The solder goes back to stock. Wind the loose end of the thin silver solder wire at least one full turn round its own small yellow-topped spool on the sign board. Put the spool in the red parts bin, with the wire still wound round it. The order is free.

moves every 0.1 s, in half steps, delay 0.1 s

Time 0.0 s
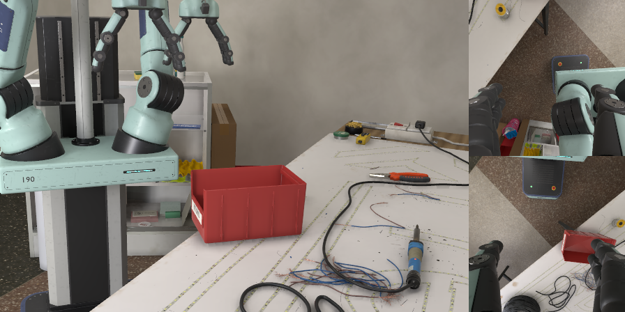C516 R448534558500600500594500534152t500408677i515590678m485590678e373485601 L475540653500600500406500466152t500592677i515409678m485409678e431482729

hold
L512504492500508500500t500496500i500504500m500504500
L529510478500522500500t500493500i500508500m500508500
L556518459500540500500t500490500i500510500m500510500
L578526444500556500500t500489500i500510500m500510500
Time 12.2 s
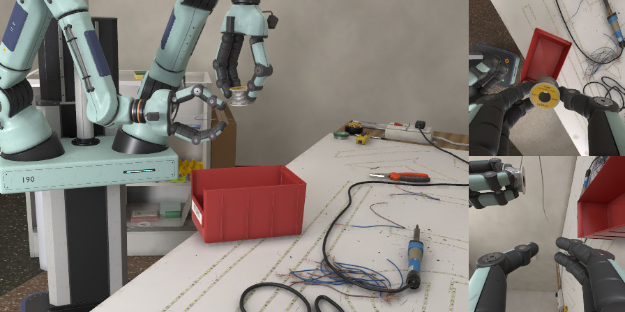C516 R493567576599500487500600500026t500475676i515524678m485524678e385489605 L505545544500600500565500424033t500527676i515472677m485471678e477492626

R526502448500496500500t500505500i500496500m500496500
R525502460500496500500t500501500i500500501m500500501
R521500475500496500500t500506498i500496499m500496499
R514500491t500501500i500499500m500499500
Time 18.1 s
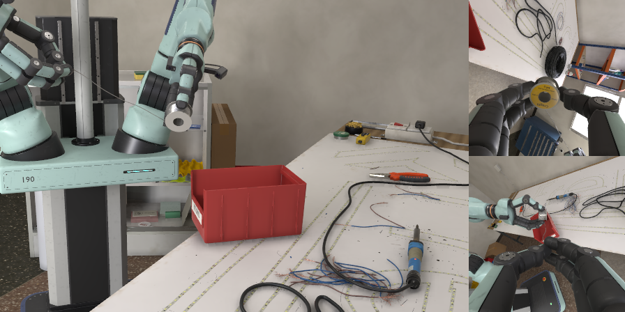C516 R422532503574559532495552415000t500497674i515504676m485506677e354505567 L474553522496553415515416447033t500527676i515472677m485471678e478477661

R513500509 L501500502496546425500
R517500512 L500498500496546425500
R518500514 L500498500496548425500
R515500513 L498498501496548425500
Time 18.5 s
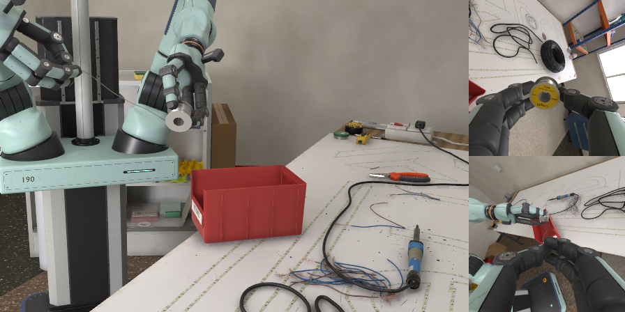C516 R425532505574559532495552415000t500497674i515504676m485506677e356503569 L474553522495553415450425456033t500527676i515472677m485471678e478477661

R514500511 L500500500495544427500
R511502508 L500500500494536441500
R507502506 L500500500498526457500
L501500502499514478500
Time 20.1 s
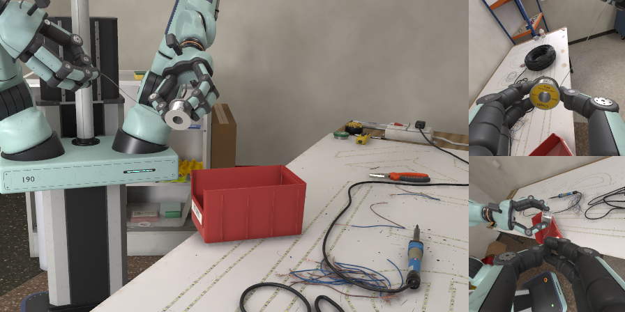C516 R432533509572561533495552415000t500497674i515504676m485506677e361502571 L474553522495552415413540529033t500527676i515472677m485471678e478477662

R518510500501498502500 L500498500495556410500
R518510500501498502500 L501498502495556410500
R517512499500498504500 L500500500494556412500
R515512500500498504500 L500500500494556412500
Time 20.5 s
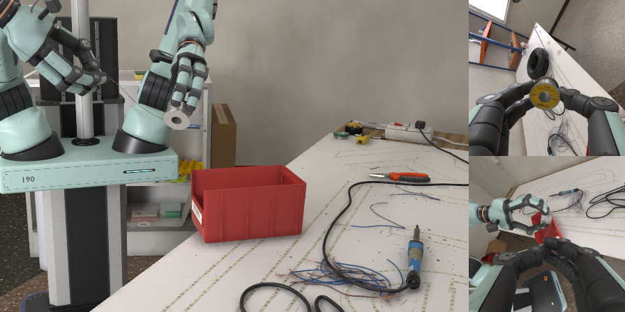C516 R436536509570562535495552415000t500497674i515504676m485506677e363505569 L474553522495553415473581552033t500527676i515472677m485471678e478477661

R516510501 L503500501493554410500
R517510503501498502500 L498498501495554410500
R518510505 L496498502495554410500
R518510505499498503500 L502500499496554411500
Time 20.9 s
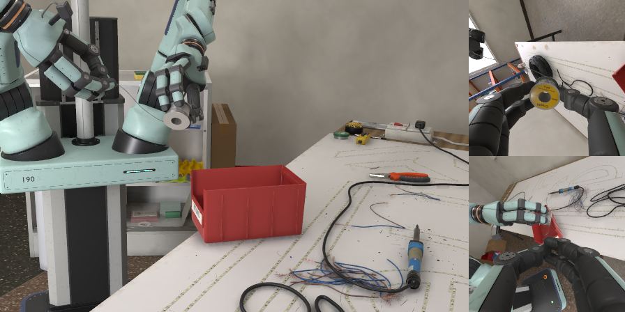C516 R440538509568564536495552415000t500497674i515504676m485506677e366508568 L474553522495552415549576544033t500527676i515472677m485471678e478477661

R519510507499498503500 L502500499496556411500
R518510505 L503498501493556410500
R518512505501500502500 L500498500493556410500
R518510505 L498498501495554410500
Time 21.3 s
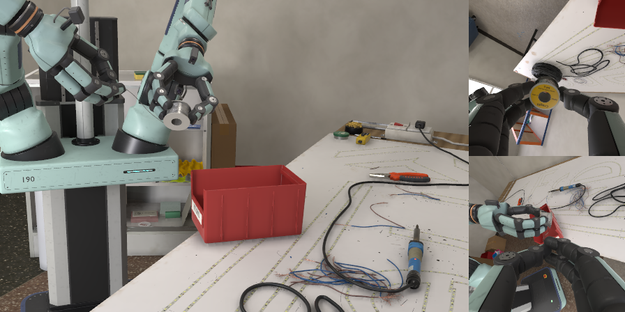C516 R444541510567565536495552415000t500497674i515504676m485506677e369509568 L474553522495552415596526511033t500527676i515472677m485471678e478477661

R518510505499498503500 L500500500496554411500
R518510505 L500498500494554412500
R518510505 L500500500494554412500
R518510505501500502500 L500498500495554414500
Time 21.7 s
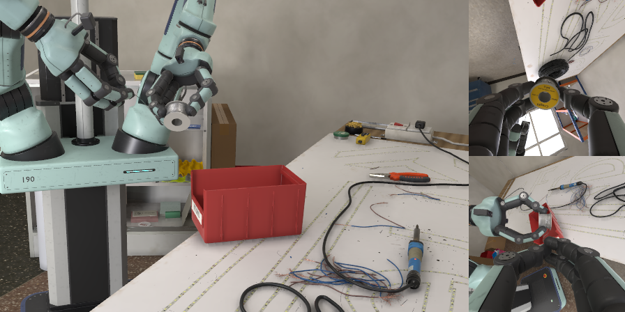C516 R447543511565566537495552415000t500497674i515504676m485506677e371511568 L474553522495553415588462471033t500527676i515472677m485471678e477477661

R518510505 L500498500494554412500e507502501
R518510505 L500500500494554412500
R518508505 L501500502494554412500
R516510506499500498500 L499498503493556410500
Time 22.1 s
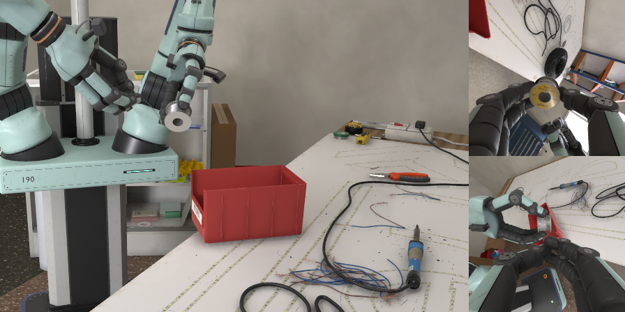C516 R451545512565567537495552415000t500497674i515504676m485506677e374512568 L474553522495553415530420449033t500527676i515472677m485471678e478477661

R515510504 L500498500493556410500
R516510506501502497500 L502500499495554410500
R516510506500504496500 L498500501495554410500
R513510505499504494500 L496498502494556412500
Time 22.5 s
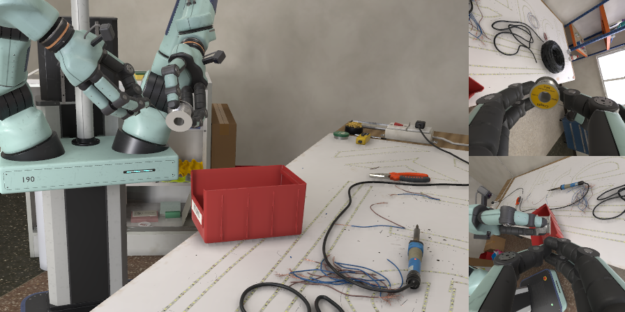C516 R455548514566565537495553415000t500497674i515504676m485506677e376511570 L474553522495552415446427458033t500527676i515472677m485471678e478477661

R513508505499504494500 L501498502495552418500
R513508505500504496500 L502500499497546427500
R506508504498502496500 L499500498496536440500
R504506503498502496500 L498498501497524460500
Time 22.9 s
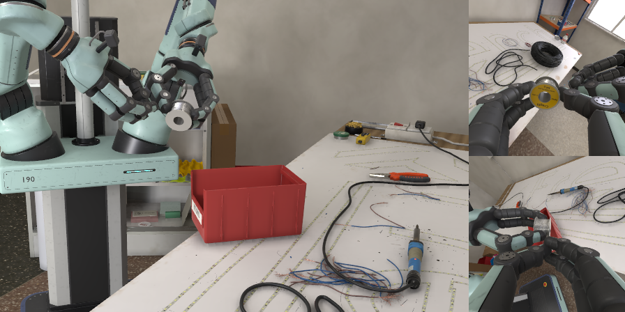C516 R458550514569563535495553415000t500497674i515504676m485506677e377508573 L474553522495553415407466485033t500527676i515472677m485471678e478477662

L501500502499504494500
L500500500501484526500
R500500500 L499500498504466556500
R500502500 L498498501504454575500
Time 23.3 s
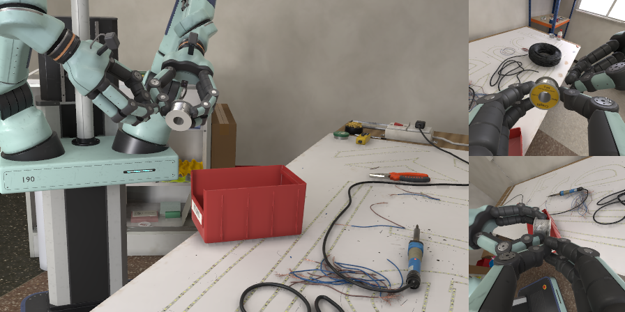C516 R459550515570562534495552415000t500497674i515504676m485506677e377507574 L474553522495552415404475490033t500527676i515472677m485471678e478477662

R501502502 L501498502504448584500
L501498502504446584500
R499500503 L500500500506448583500
L497500499506450583500
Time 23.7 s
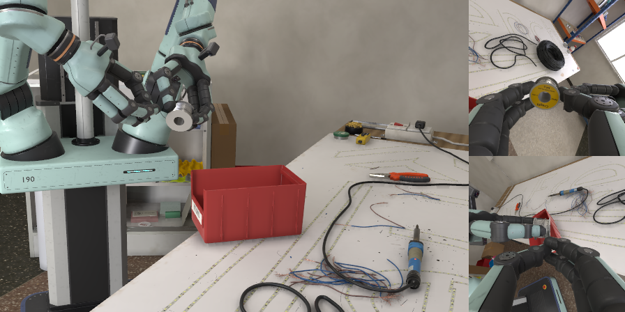C516 R459551515570562534495552415000t500497674i515504676m485506677e377507574 L474553522496552415443429459033t500527676i515472677m485471678e479477662

R499500503 L500500500504458569500
L503500501503468549500
L501498502502484528500
hold
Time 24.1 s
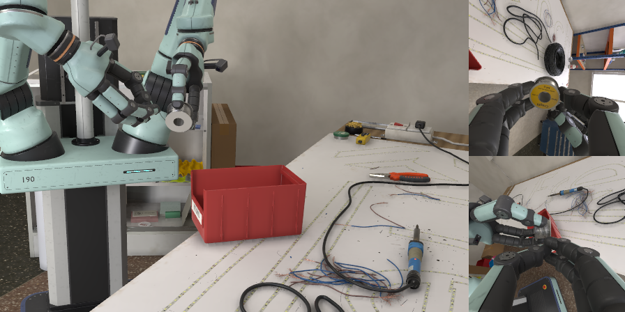C516 R459551515570562534495552415000t500497674i515504676m485506677e377507575 L474553522495553415502415447033t500527676i515472677m485471678e478477662

L500500500
L500500500500500500500
hold
hold
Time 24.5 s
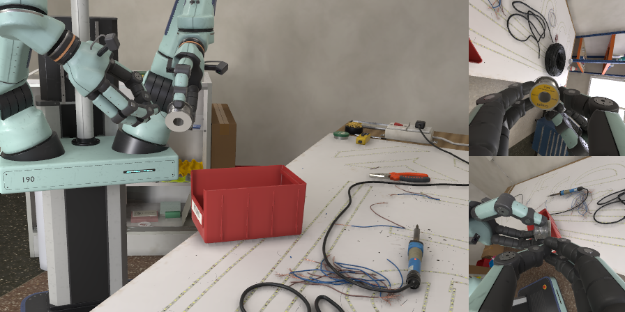C516 R459551515570562534495552415000t500497674i515504676m485506677e377507575 L474553522495553415504415447033t500527676i515472677m485471678e478477661

Rt500514492i500489495m500487494
Rt500506496i500496498m500494497 L500500500
Rt500493501i500506501m500505500
Rt500486502i500512502m500511501
Rt500485503i500514502
Rt500488502
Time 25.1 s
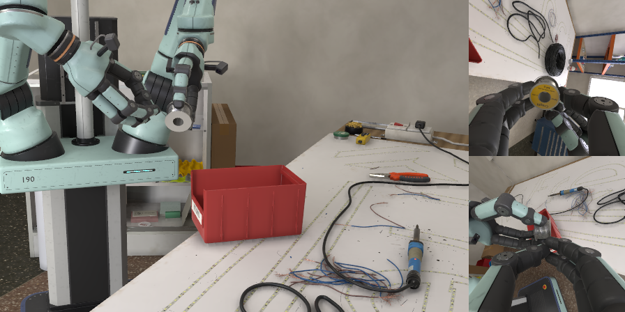C516 R458551515570562534495552415000t500492675i515508677m485509677e377507575 L474553522495553415504415447033t500527676i515472677m485471678e478477661

Rt500496501i500504501
hold
Rt500498500i500502500m500503500 L500500500
Rt500494500i500505500m500507501 L501502502501500497500
R497498499 L501502502503502496500e473492495
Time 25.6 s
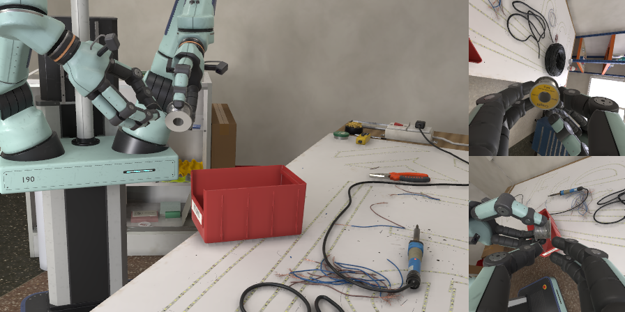C516 R458551515570562534495552415015t500480677i515518678m485518678e377507575 L474553522495553415504415447033t500527676i515472677m485471678e478477661

Ri500504500m500504500 L502500504503502496500e463488495
R496496497t500499500 L504494503503502496500e463488497
R497496499 L504494505503502496500e473492499
R497498499 L504498505503502496500e481496498
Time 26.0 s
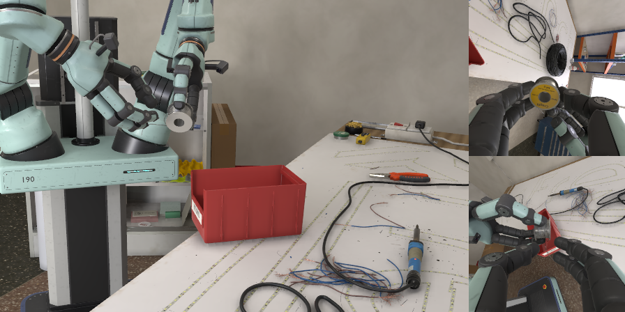C516 R458550515570562534495552415024t500475677i515523678m485523678e377507574 L474553523495554416501416446033t500527676i515472677m485471678e472476661

R497498499 L504500505503502496500
R495494498 L504500505505502496500
R484486494 L511500508508506489500
R473476489 L514498511511510486500e472494497
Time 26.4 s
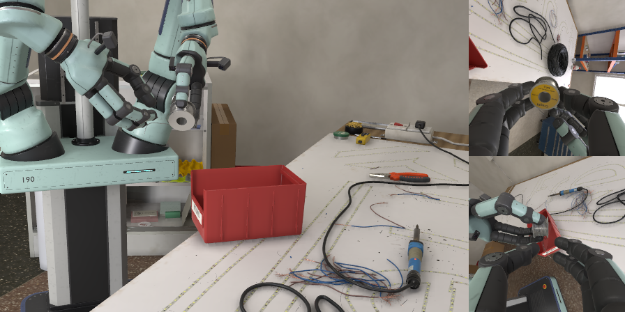C516 R457550515570562534495552415025t500475677i515523678m485523678e376507574 L475552524495556418498417444033t500527676i515472677m485471678e468475661

R466472485 L518496516514512482500e476496496
R466470483 L528498522522518476500e467496491
R466470483 L539498531529526469500e459496479
R474478488 L546500536536534463500e464500470
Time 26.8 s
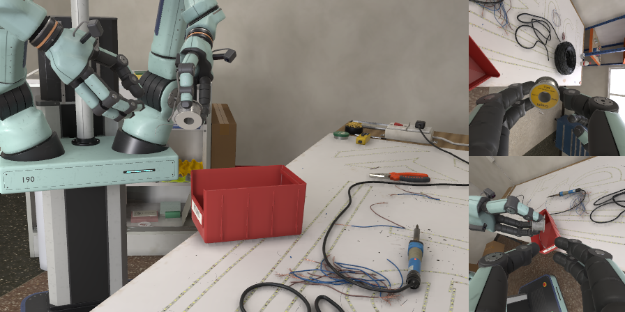C516 R451544512570562534495552415025t500475677i515523678m485523678e372507572 L480552528495566425482425436033t500527676i515472677m485471678e462473660

L548502537539540464500e467506458
L551504538540542468500e478512448
L548508537541546470500
L546512536540548472500
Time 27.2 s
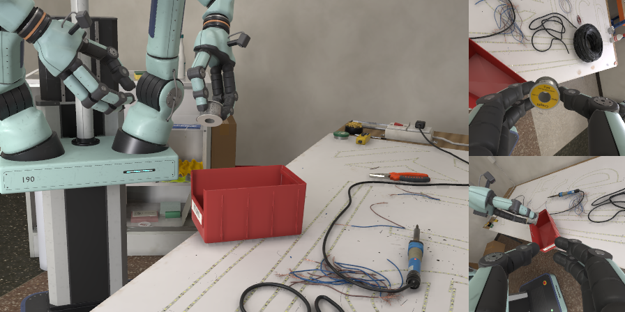C516 R448541510570562534495552415025t500475677i515523678m485523678e370507570 L490553536497584446447453429033t500527676i515472677m485471678e456474652

L545518534540550477500
L545524534540550481500
L544532532542552485500
L541540532540548490500
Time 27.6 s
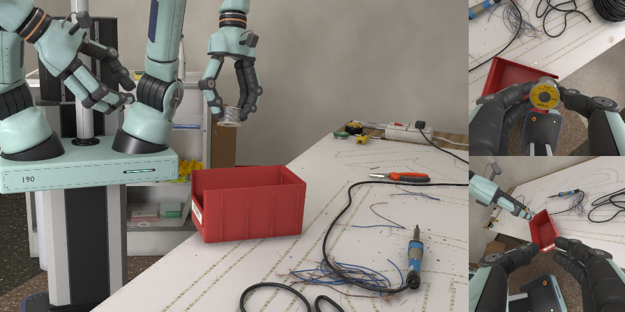C516 R448542510571562534495552415025t500475677i515523678m485523678e370507570 L500557545499597474418484445033t500527676i515472677m485471678e458479640

L538550529534542493500
L529552524522530496500
L517546517511516499500
L509528509504506500500
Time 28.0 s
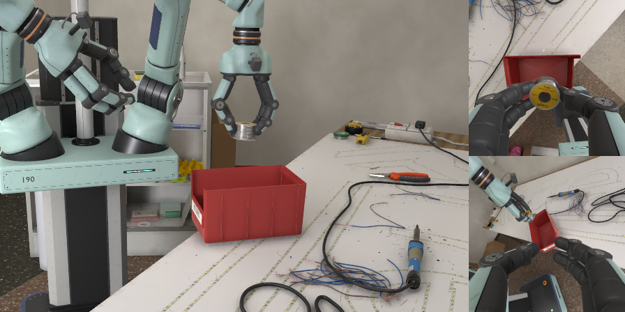C516 R448542510570562534495552415025t500475677i515523678m485523678e370507570 L508567551500600498405500470033t500527676i515472677m485471678e462486628

hold
hold
hold
hold
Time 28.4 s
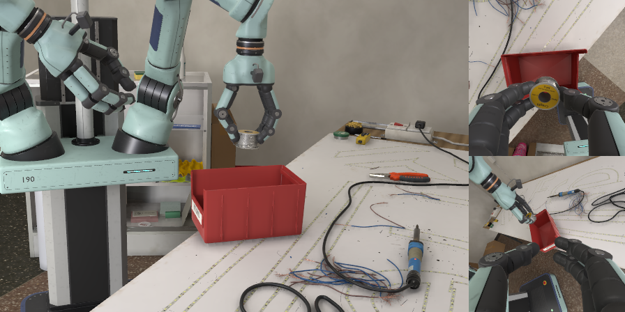C516 R448542510570562534495552415025t500475677i515523678m485523678e370507570 L509570553500600500404500473033t500527676i515472677m485471678e463487627

hold
hold
hold
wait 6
L503518496
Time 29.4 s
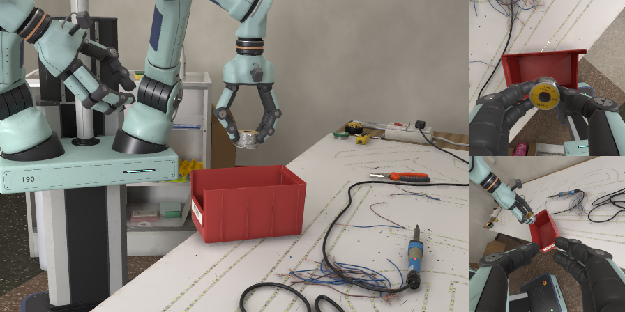C516 R448542510570562534495552415025t500475677i515523678m485523678e370507570 L509570552500600500404500473033t500527676i515472677m485471678e462487627

L507540492
L510568489
L510586489
L508594489e493528461
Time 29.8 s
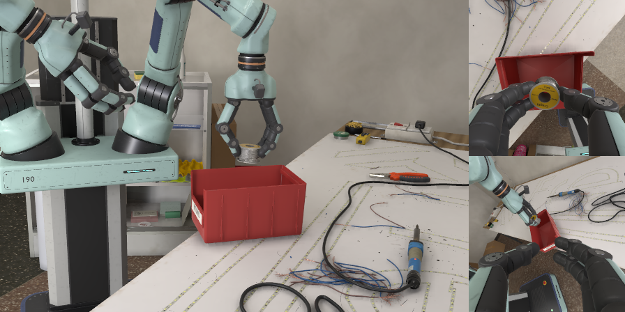C516 R448542510570562534495552415025t500475677i515523678m485523678e370507570 L510581551500600501404500473033t500527676i515472677m485471678e463489624

L506594493e484530457
L505588496e489530463
L503582501e498526472
L501574502
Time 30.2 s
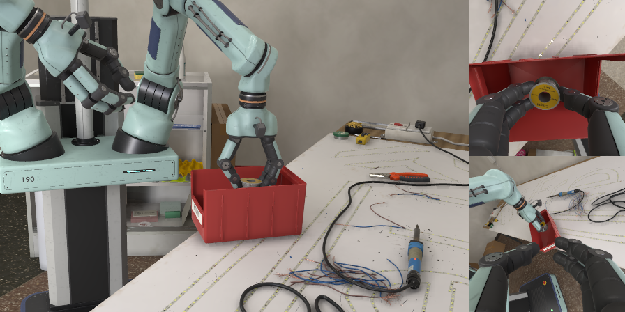C516 R448542510570562534495552415025t500475677i515523678m485523678e370507570 L511603549500600501404500473033t500527676i515472677m485471678e462497614

L499564503
L498554505
L496542506
L496530506
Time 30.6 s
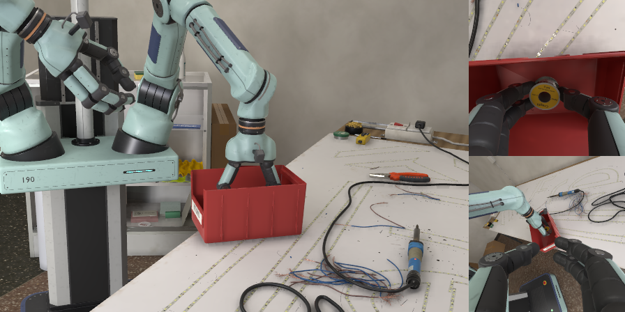C516 R448542510570562534495552415025t500475677i515523678m485523678e370507570 L511614550500600501404500473033t500527676i515472677m485471678e462501610

L495522504
L497512504
hold
hold
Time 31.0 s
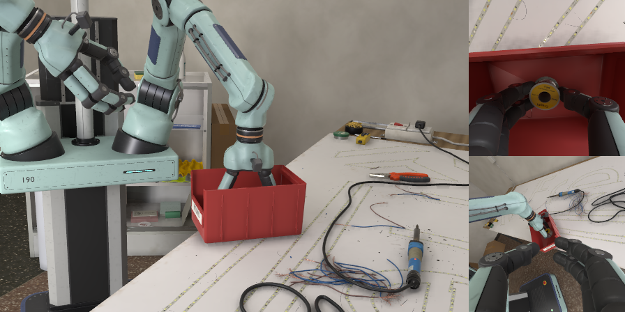C516 R448542510570562534495552415025t500475677i515523678m485523678e370507570 L511618551500600500404500473033t500527676i515472677m485471677e462502609

Lt500490497m500509498
Lt500493498i500506499m500507499
Lt500501500i500499500m500500499
Lt500509501i500493501m500494501
Lt500511501i500491501m500492501
Lt500511501i500491501m500492501
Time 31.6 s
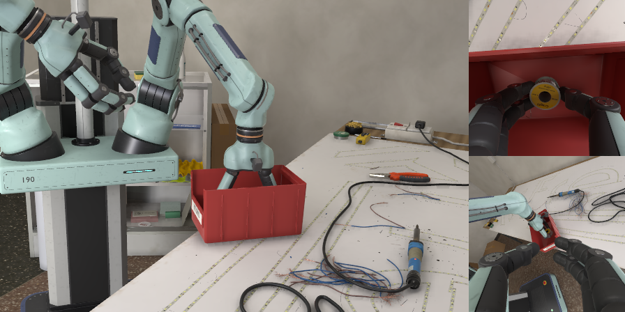C516 R448542510570562534495552415025t500475677i515523678m485523678e370508570 L511618551500600500404500473041t500532676i515469678m485469678e462502609

Lt500506500i500495500m500495500
Lt500502500i500498500m500498500
hold
L500488500t500503500i500497500m500497500
L500472500i500496500m500496500
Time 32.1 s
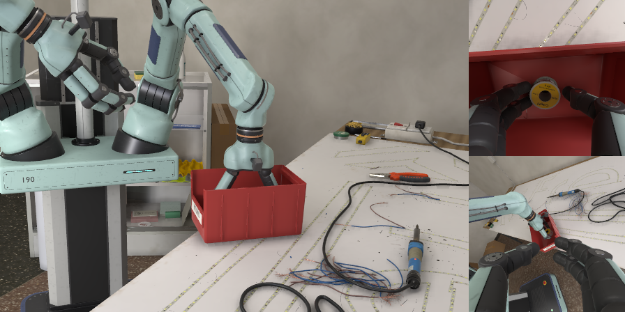C516 R448542510570562534495552415025t500475677i515523678m485523678e370508570 L511618551500600500404500473054t500539677i515462678m485463678e462501610

L500448500t500503500
L498430501
L498414501t500501500
L500408500
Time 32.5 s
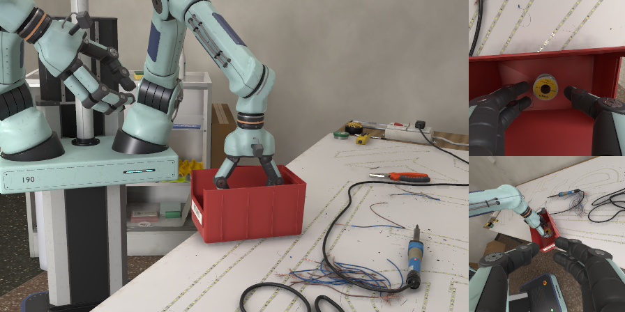C516 R448542510570562534495552415025t500475677i515523678m485523678e370508570 L511608551500600500404500472061t500542677i515459678m485459678e461498613

L502406499
L500406500
L500406500
L500406500
